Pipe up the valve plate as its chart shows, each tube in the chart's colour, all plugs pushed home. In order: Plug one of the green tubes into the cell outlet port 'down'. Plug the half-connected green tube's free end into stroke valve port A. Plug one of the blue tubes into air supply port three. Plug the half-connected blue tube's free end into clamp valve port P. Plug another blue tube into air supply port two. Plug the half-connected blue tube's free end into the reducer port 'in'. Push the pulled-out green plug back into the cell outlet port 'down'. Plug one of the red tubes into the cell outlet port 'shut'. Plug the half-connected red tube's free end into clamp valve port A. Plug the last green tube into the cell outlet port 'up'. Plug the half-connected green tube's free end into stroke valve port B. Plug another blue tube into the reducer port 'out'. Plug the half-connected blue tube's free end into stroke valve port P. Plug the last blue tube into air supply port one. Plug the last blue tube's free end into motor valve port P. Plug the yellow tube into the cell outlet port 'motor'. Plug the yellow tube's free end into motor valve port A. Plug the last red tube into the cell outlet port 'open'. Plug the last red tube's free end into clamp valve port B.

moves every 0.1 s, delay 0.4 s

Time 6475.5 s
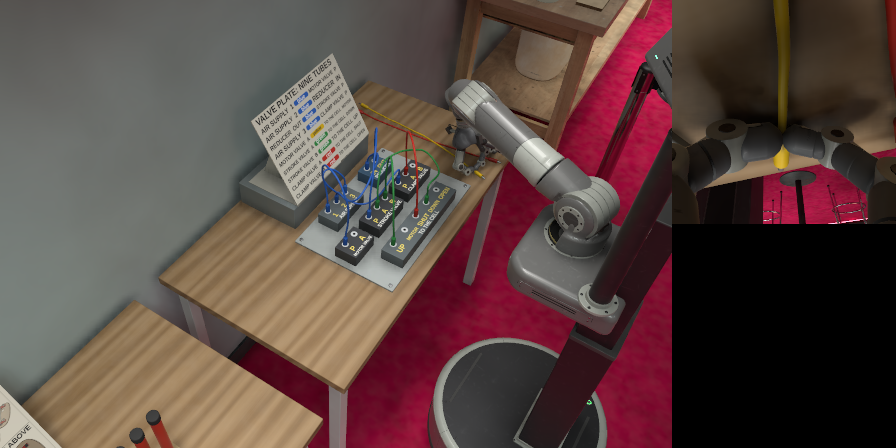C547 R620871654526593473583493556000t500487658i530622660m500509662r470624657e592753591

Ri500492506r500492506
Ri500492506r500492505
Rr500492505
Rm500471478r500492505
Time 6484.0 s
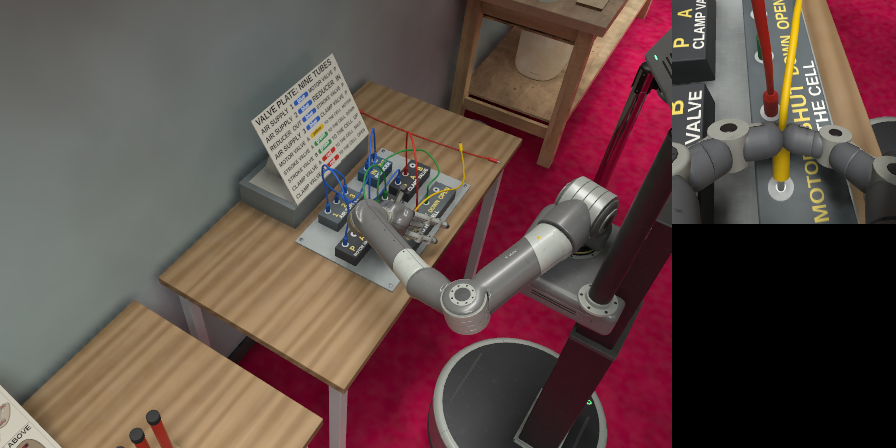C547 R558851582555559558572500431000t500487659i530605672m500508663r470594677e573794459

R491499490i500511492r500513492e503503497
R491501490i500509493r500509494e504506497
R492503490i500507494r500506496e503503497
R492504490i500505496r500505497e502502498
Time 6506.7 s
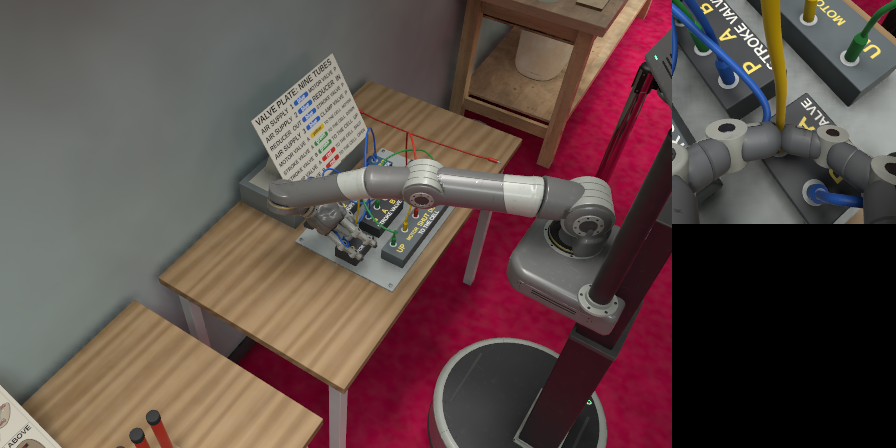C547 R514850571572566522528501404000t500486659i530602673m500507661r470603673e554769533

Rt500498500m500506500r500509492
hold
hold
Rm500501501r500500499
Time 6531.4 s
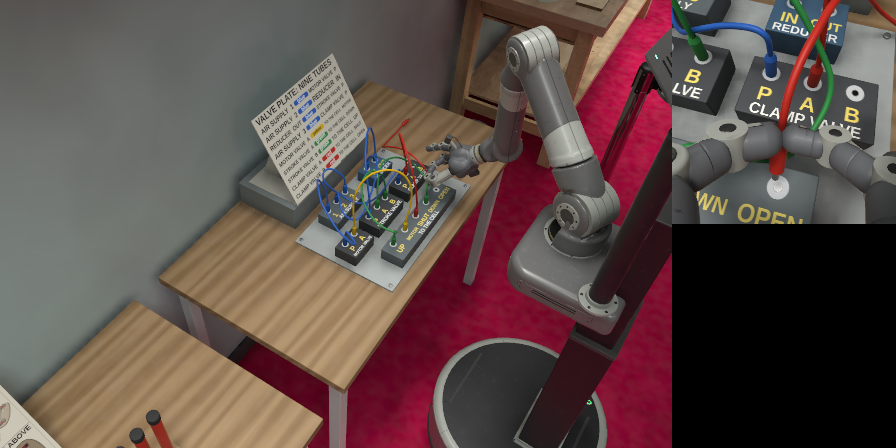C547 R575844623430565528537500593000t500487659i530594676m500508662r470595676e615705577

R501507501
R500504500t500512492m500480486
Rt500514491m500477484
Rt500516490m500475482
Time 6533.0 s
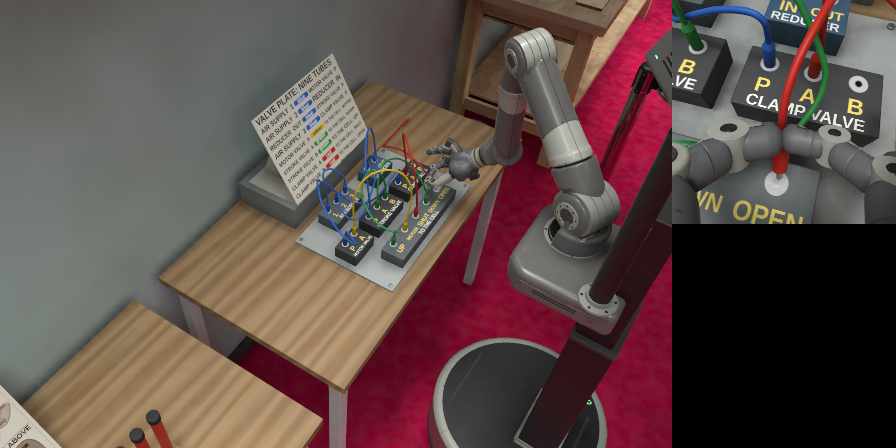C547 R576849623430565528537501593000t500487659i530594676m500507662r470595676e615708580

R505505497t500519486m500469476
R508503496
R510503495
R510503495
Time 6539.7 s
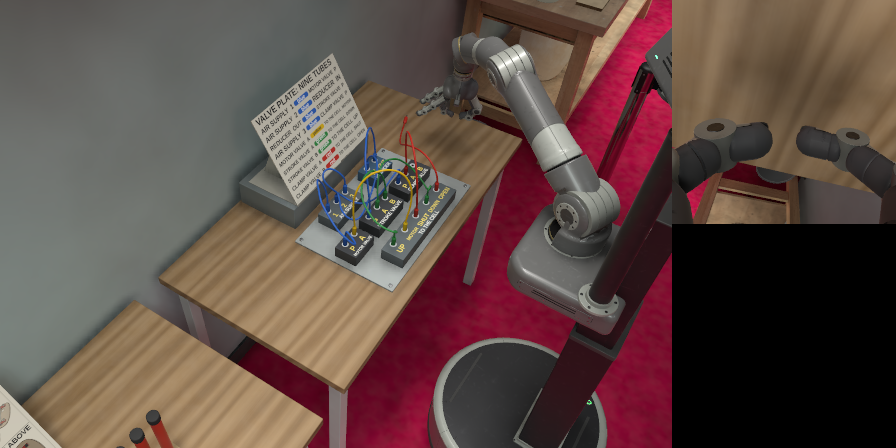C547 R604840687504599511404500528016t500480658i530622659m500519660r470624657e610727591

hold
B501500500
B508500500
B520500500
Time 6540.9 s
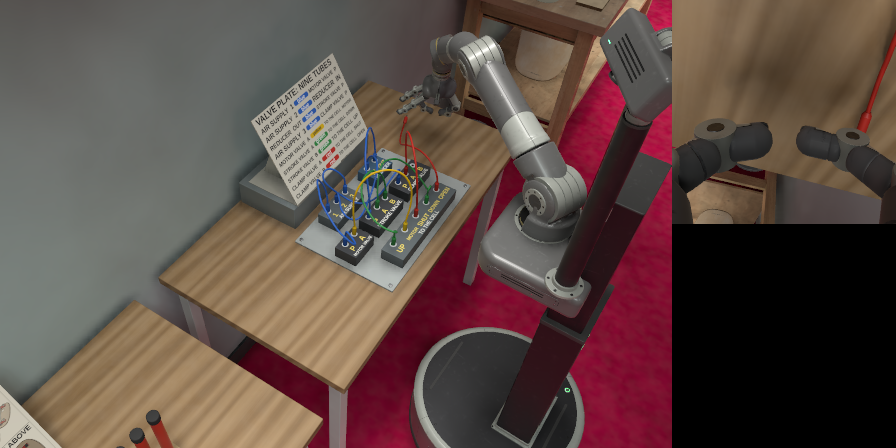C547 R583844704503599514404500526016t500480658i530622659m500519660r470624657e588728608

B522500499
R502499499 B509500498
hold
hold
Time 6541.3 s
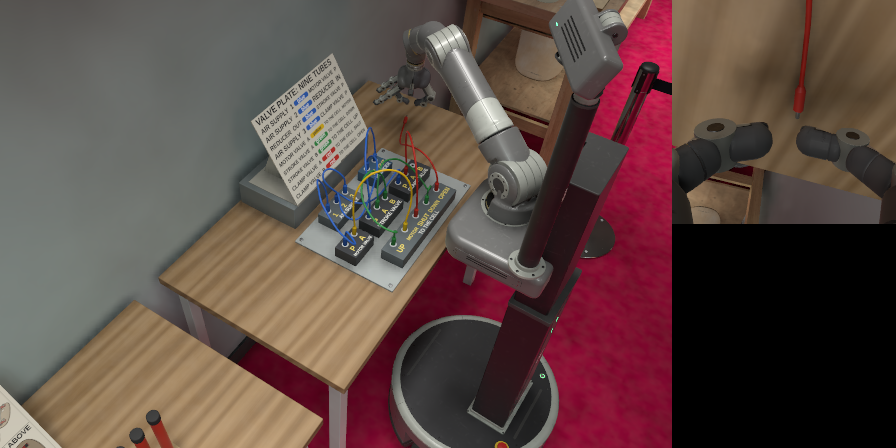C547 R566845716504599513403500526016t500480658i530622659m500519660r470624657e571728620

hold
R499501500
hold
hold
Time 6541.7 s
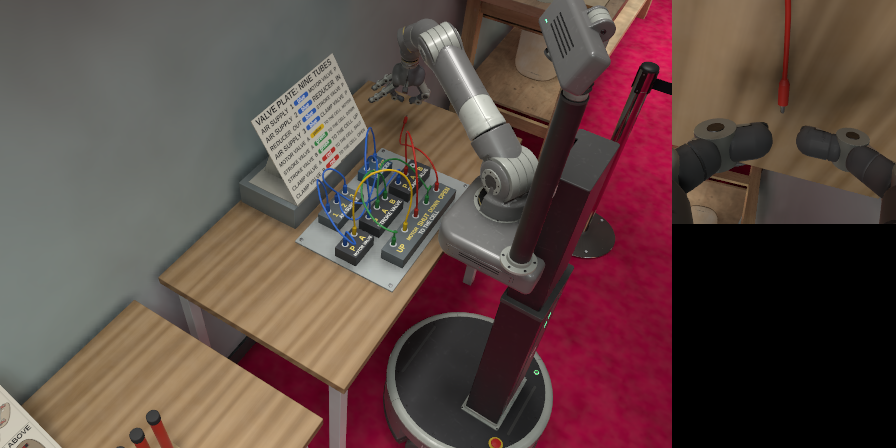C547 R565844717504599514403500526016t500480658i530622659m500519660r470624657e569728621

hold
R500502500501500500500
R500513500504500500500
R499526500508500500500
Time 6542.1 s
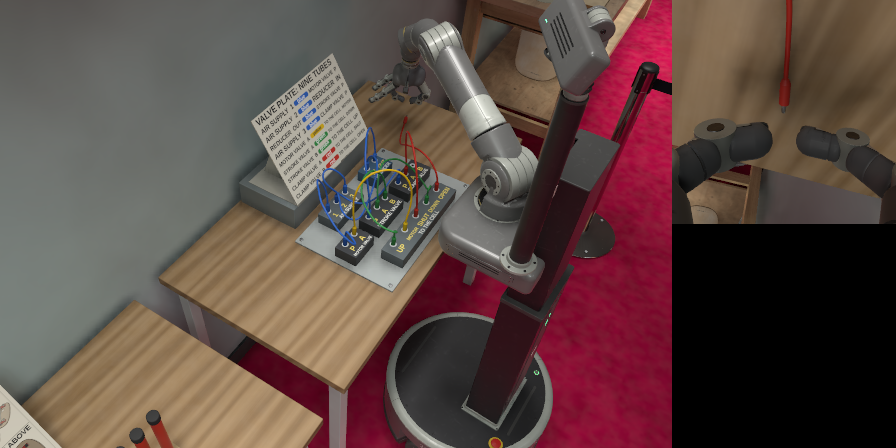C547 R565844717503599514404500526016t500480658i530622659m500519660r470624657e570728621

R499537500512501500500
R500541500515501501500
R500539499513501501500
R500534499509501500500
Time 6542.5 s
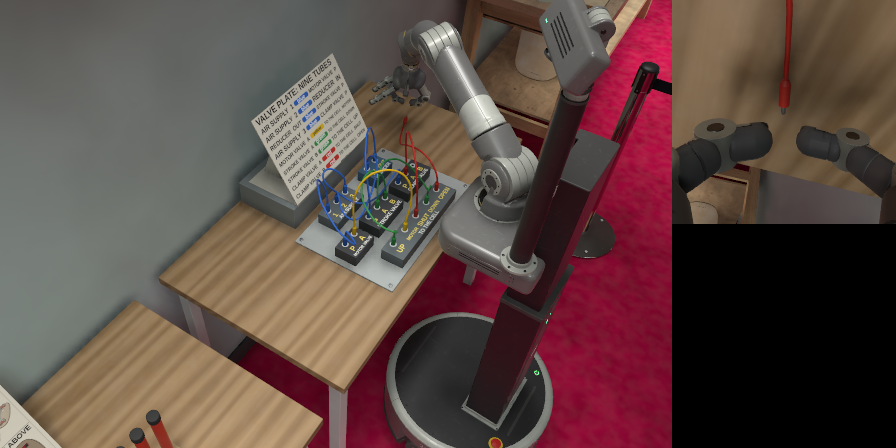C547 R565850717503598519404498526016t500480658i530622659m500519660r470624657e568729621

R500526500505500500500
R500516500
R501507499501500500500
R500503499t500499500
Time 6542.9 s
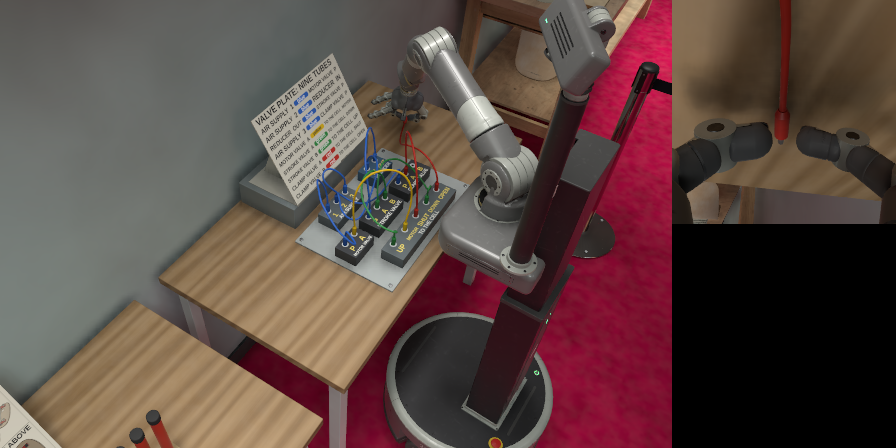C547 R565867718504593536404493528016t500480658i530622659m500519660r470624657e565734622

hold
Rt500502501i500502498m500496500
Rt500503501m500495500
Rt500503501m500495500
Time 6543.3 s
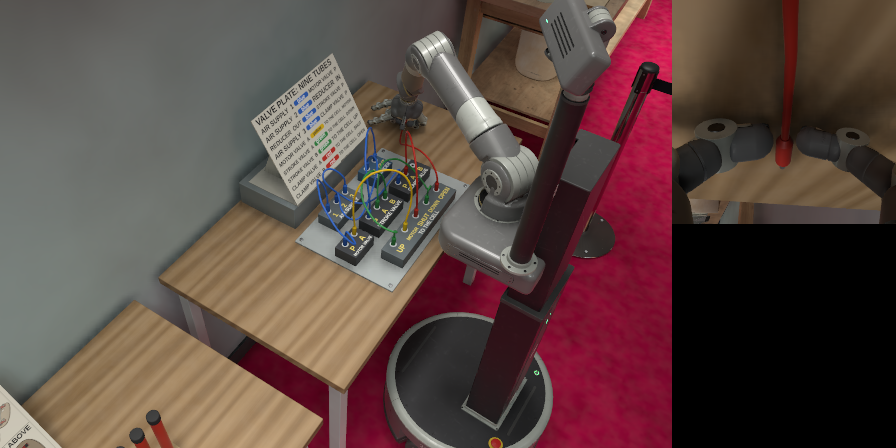C547 R565871718504592538404493527015t500480657i530622659m500519660r470624657e565736623

Rt500504501m500495500
Rm500495500
Rt500503501m500495500
Rt500503501m500495500
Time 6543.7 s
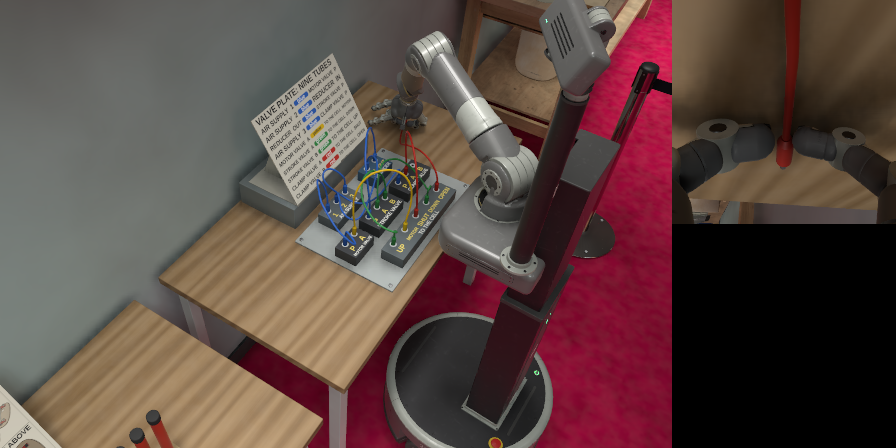C547 R565871718504592538404493527009t500482657i530622660m500515660r470624657e565736623

Rt500503501m500495500
R499503500t500504500m500494499
Rt500504500m500494499
Rt500503498m500493496r500499501
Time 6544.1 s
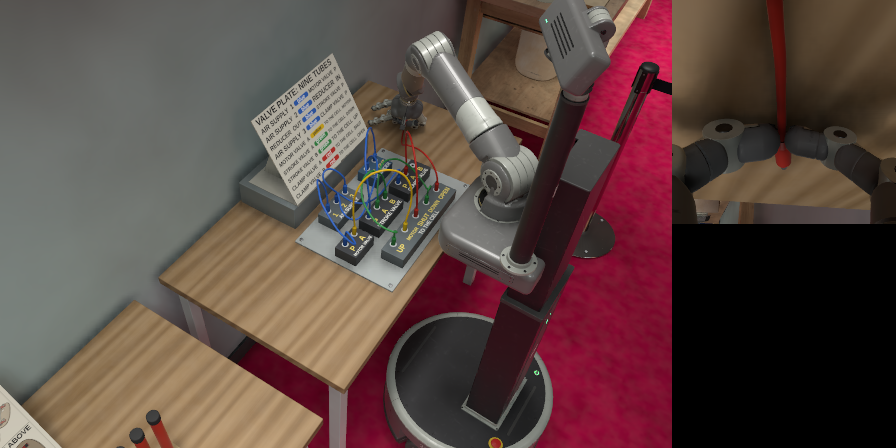C547 R565871718504592538404493527001t500485658i530622660m500510661r470624657e565736623

Rt500510494i500499500m500483488r500496504
Rt500516489i500496503m500474480r500493506
Rt500518489i500493506m500471478r500493506
Rt500518488i500492506m500472479r500492506
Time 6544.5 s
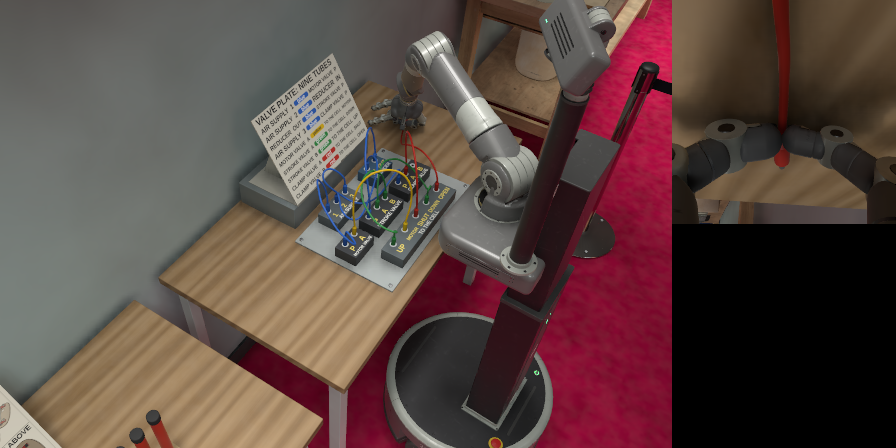C547 R565871718504592538404493527000t500486658i530621660m500509662r470624657e565736623

Ri500492506r500492506
Ri500491507r500492506
Ri500492506r500492505
Rr500492505
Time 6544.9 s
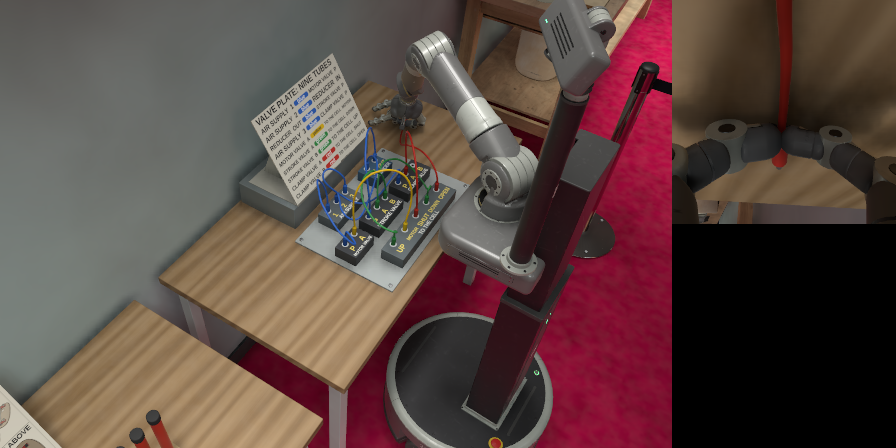C547 R564871718503592538404492527000t500487658i530618663m500508660r470617663e566736623

Ri500491506r500492505
Rr500492505
R501501499r500492504
R502488499r500495502
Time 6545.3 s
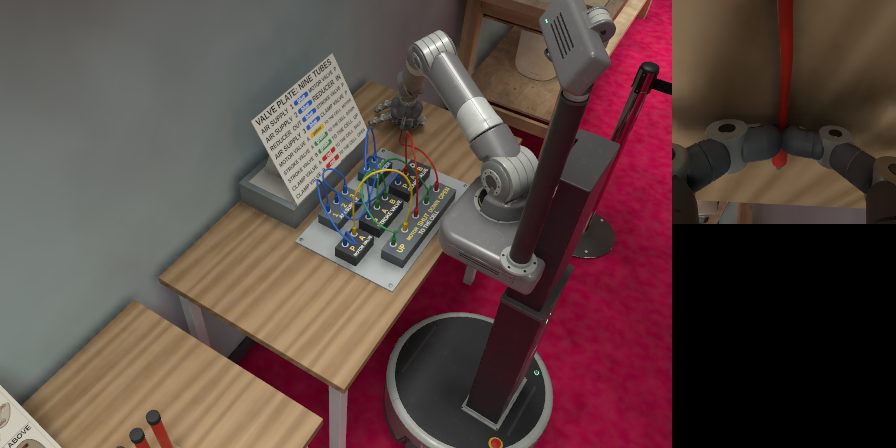C547 R564871718502592538404491527000t500487658i530617664m500508660r470607670e566736623

R502471498i500492505m500472479r500497501
R501453496497501499500i500492505r500497501
R500442493493502501500t500516489i500492505m500474481r500496502e501468482
R500438491489502502500t500518488i500492505m500472479r500497501
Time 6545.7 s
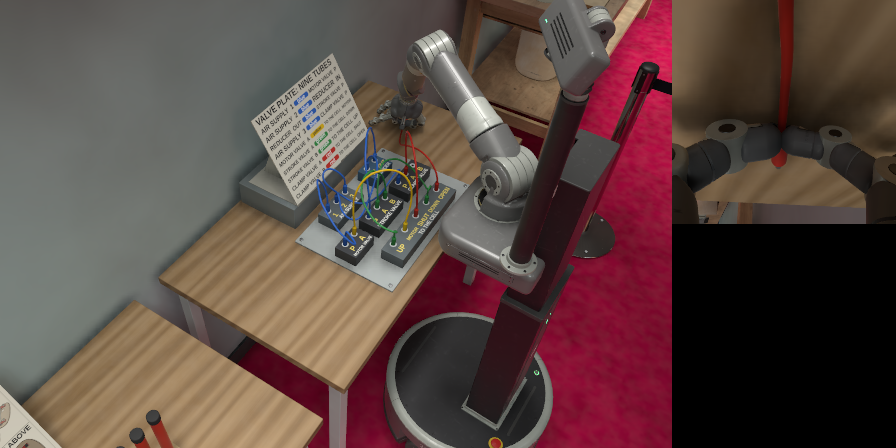C547 R565869718502593538404491527000t500487658i530612667m500508660r470598675e566734622

R501437490486503503500i500494503
R502437490483504504500
R502438489482504504500i500498501
R502440484481504505500i500497501
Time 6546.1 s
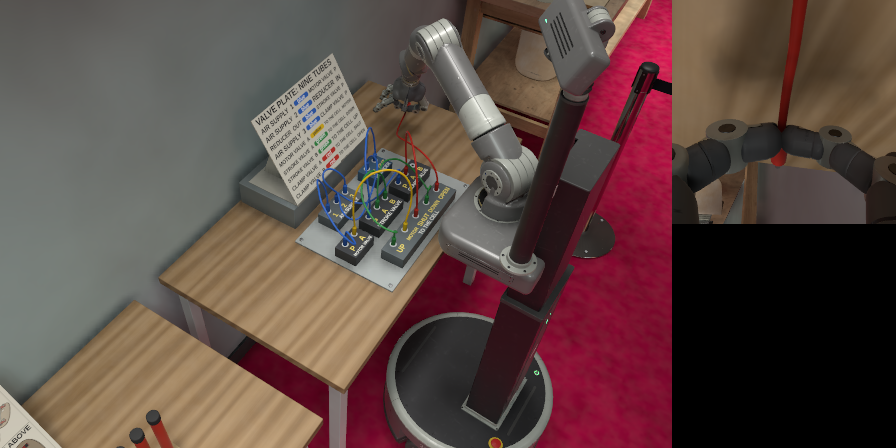C547 R565845714502595530405492529000t500487658i530602673m500507661r470595676e568720615

R502442477480505506500
R502449468480505506500
R502457459479505507500i500498501
R502470449479505508500
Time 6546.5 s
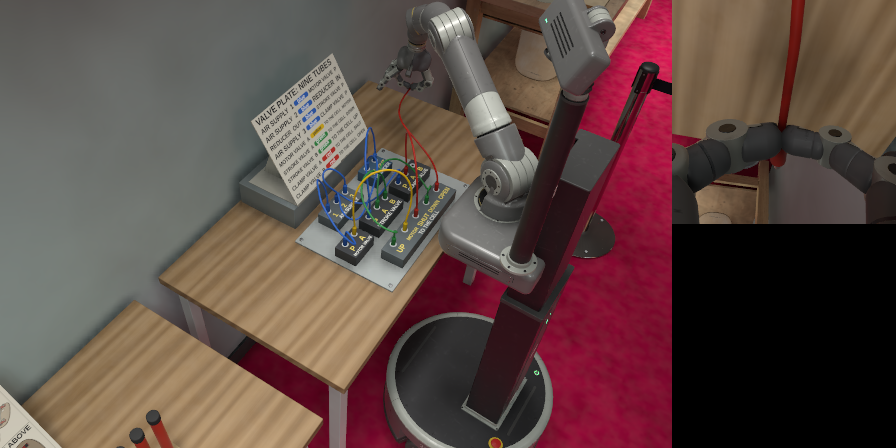C547 R565818708496600506407494536000t500487658i530598675m500507661r470594676e575712613

R503481443480505508500e511485490
R503492440480505508500
R501502439480505508500
R501513441481505509500
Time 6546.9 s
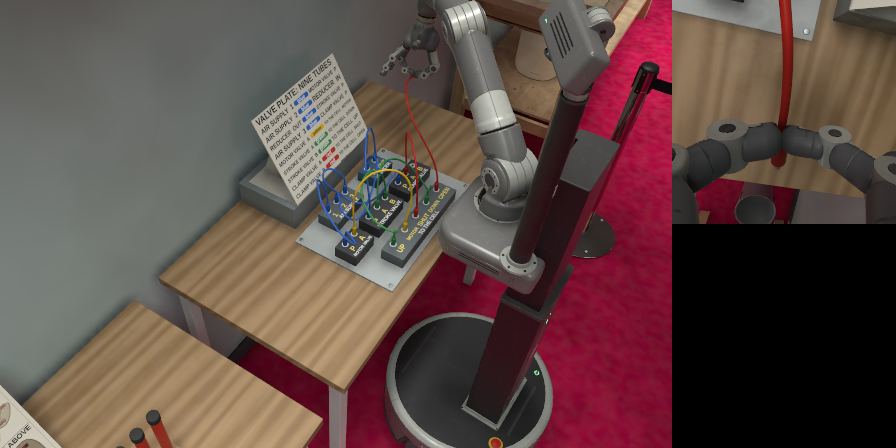C547 R566800690485596478411496545000t500487659i530595676m500507661r470594676e583705610

R501523445482504509500
R501538457483504508500
R499552471484504507500t500519487
R497560483487503507500t500517488i500499500m500473480e496537536
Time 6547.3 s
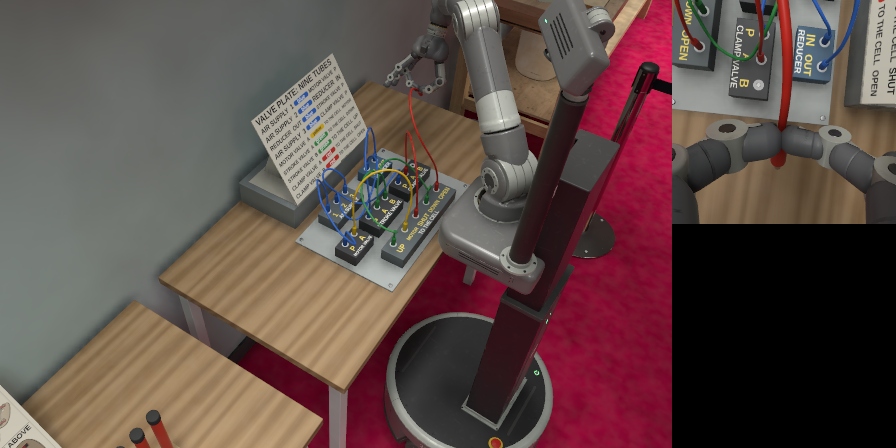C547 R566800663470585456415497552000t500487659i530595677m500507661r470594676e587699605

R495561490491503505500t500518488
R493554490496502502500t500519487m500471478
R492545489i500501500
R492533490
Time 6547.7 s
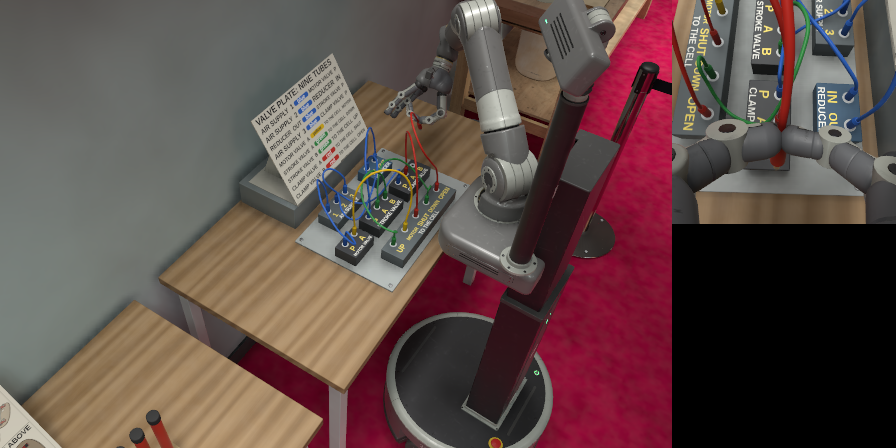C547 R565821649459569440418500557000t500487659i530594677m500507661r470594676e588709615

R494522492
R498511496
hold
Rt500518488i500499500m500473480
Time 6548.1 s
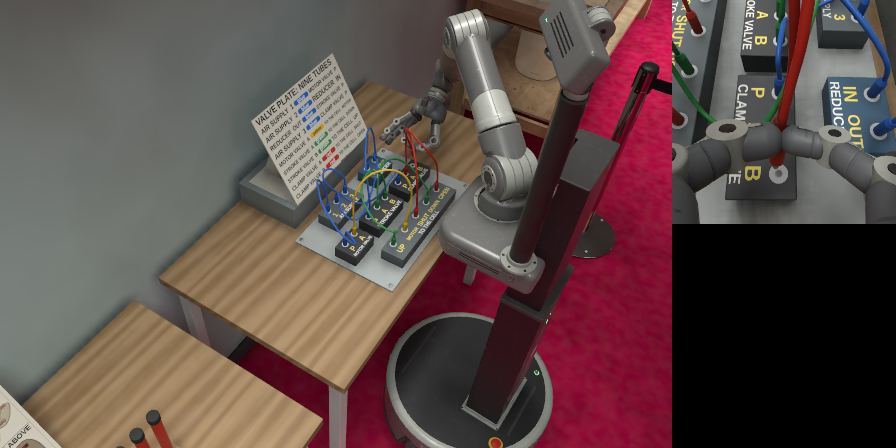C547 R561841644456565438419501558000t500487659i530595677m500507661r470594676e585721623

Rt500515491i500497501m500477485r500497501
Rt500511493i500496501m500482489r500495502
Rt500510494m500484491r500497501
R500500500i500500499m500484490r500500501
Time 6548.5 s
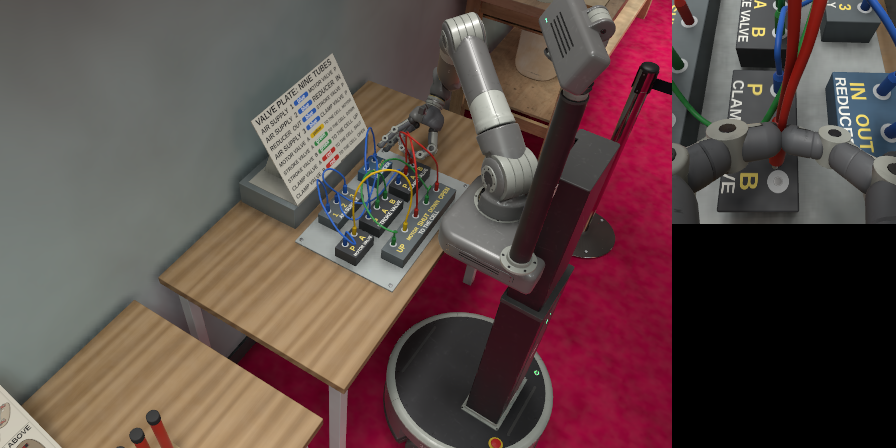C547 R561844643456566439419500558000t500487659i530594677m500507661r470594676e584722624

Ri500502499r500502499
Ri500503499r500503499
hold
hold
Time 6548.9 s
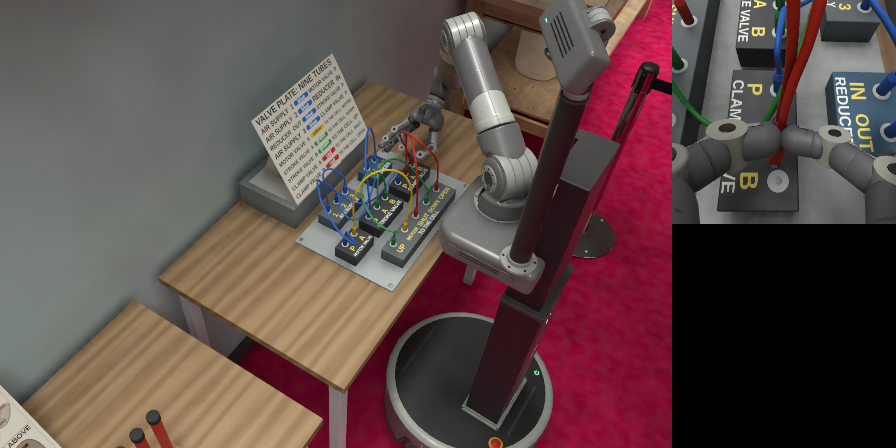C547 R561844643456566439419500558000t500486660i530591678m500507662r470591677e584722624

R501502504i500501500
R502506508500500501500
R502509508
R501510505
R500509503
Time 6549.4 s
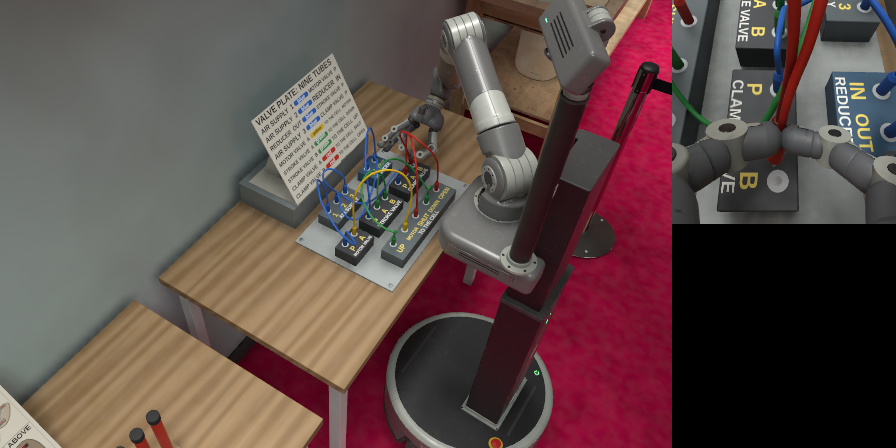C547 R561844644456566439419500558000t500486660i530594677m500507662r470594677e584722624

R501509501
R504507503t500511493m500482489
R506506505t500513491m500480486e499505502
R507505506t500515490m500477484
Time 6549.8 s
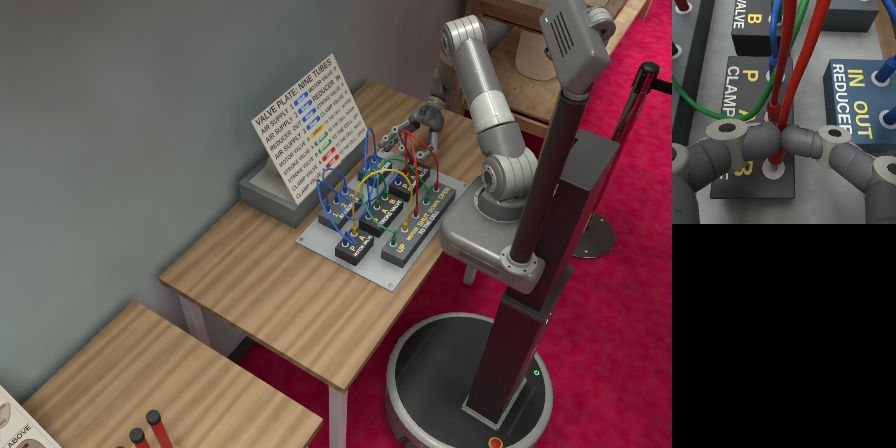C547 R562848647456565438419500558000t500486660i530595676m500507662r470594677e585727627

R506506505t500516489m500475482
R505506503t500518488m500473480
R503506502t500519487m500471478
R502506501
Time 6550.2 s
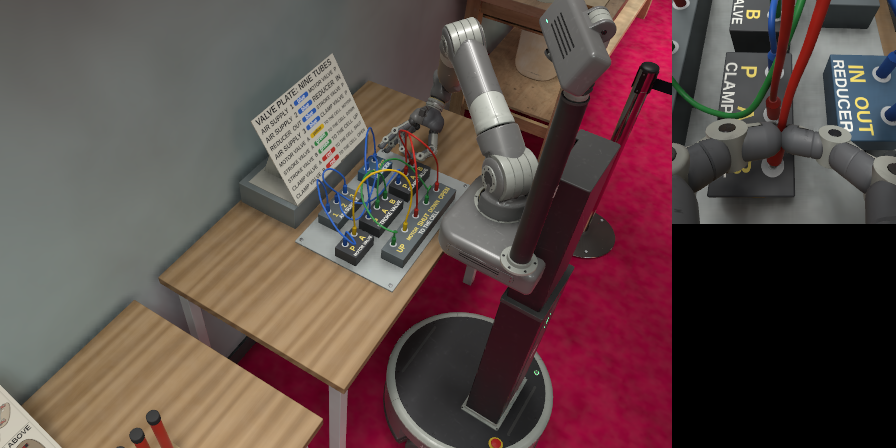C547 R562848647456565439419500559000t500487659i530595676m500507661r470594677e585728627

R502506501
hold
hold
hold
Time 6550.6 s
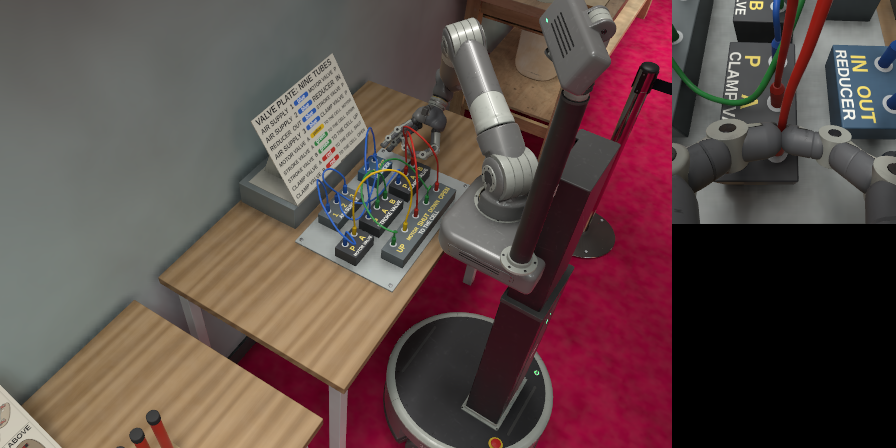C547 R564849649456565439419500558000t500487659i530595676m500507661r470594677e586729628

hold
hold
R500506499
R500508499
R500509499
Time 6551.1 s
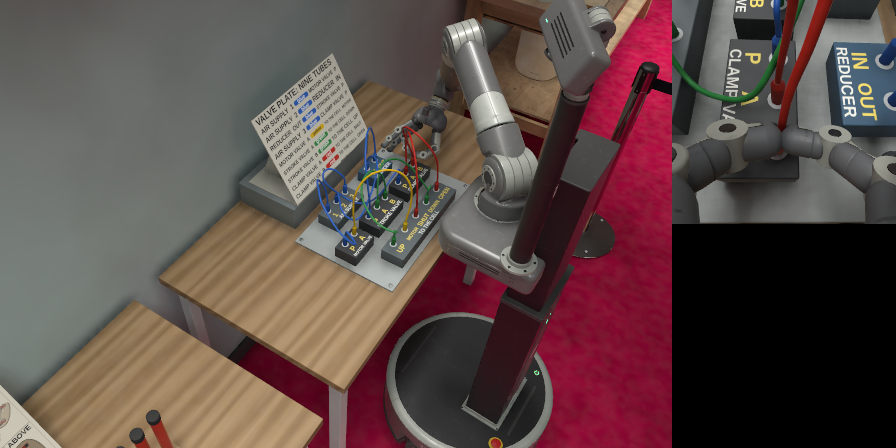C547 R565849649456565439419500558000t500487659i530595676m500507661r470594677e586729628

R500508499
R500510499
R499511499
R499511499
hold
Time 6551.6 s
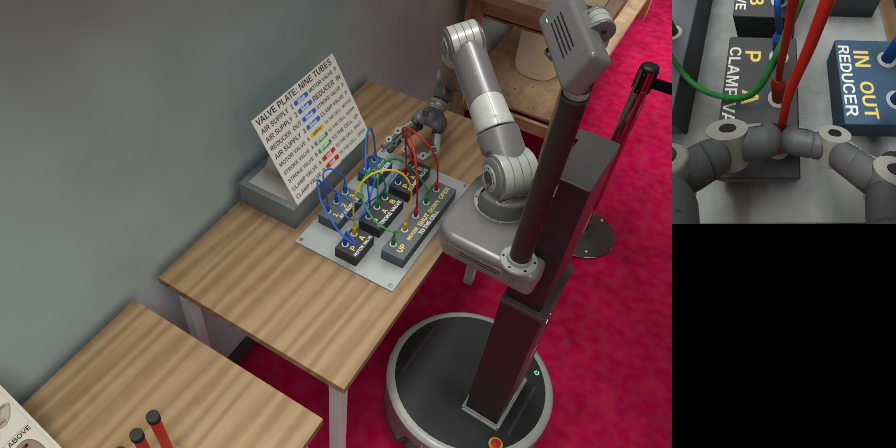C547 R565850649455565439419500559000t500487659i530595676m500507661r470594677e586730629

hold
R499506499
R499501499r500501500
R499501499t500513491i500508496m500480485r500509496
